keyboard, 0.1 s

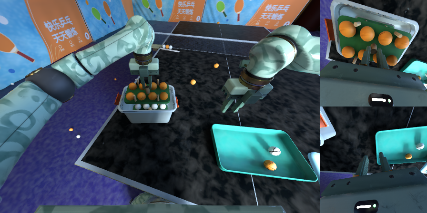R 259 311 251, 0 100 0, 100 0 2, 32. L -61 320 395, 0 100 0, 100 0 2, 19. Base. Head 0 50. Camera 1300, 0 77 64, 100 0 0

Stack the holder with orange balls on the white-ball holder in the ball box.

L> a1 f8 w2 x19
